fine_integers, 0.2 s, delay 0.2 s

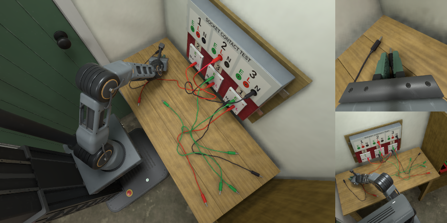R 573 290 782, 62 61 -49, 70 -72 0, 12. Base. Camera 294 -270 1541, 15 33 -93, 82 -56 -7
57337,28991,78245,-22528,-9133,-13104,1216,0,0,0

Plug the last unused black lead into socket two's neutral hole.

57432,28836,79642,-22664,-9055,-13032,47,3,0,3
